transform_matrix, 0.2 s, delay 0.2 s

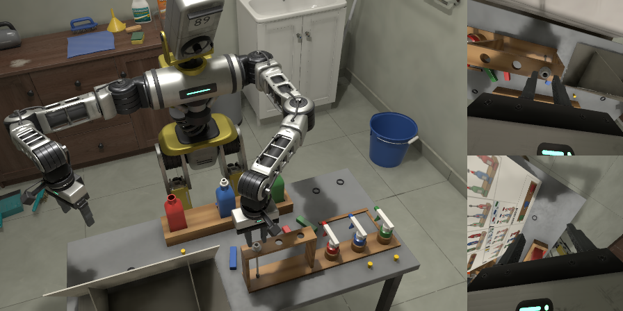R 369 -410 279, 0 0 -100, -76 -65 -1, 84. L 552 29 200, 0 1 -100, 0 -100 -1, 29. Base. Camera 1184 -170 1101, -72 18 -67, 29 95 -6
right matrix: 0.646 -0.764 0.005 0.369 -0.764 -0.646 0.004 -0.410 0.000 -0.006 -1.000 0.279; gripper: 0.084
left matrix: 1.000 0.001 0.001 0.552 0.000 -1.000 0.007 0.029 0.001 -0.007 -1.000 0.200; gripper: 0.029
base: 0.000 0.000 0.000

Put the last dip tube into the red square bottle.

right matrix: 0.647 -0.763 0.005 0.369 -0.763 -0.647 0.003 -0.410 0.001 -0.006 -1.000 0.279
left matrix: 1.000 -0.001 0.003 0.553 -0.001 -1.000 0.007 0.029 0.003 -0.007 -1.000 0.177; gripper: 0.022
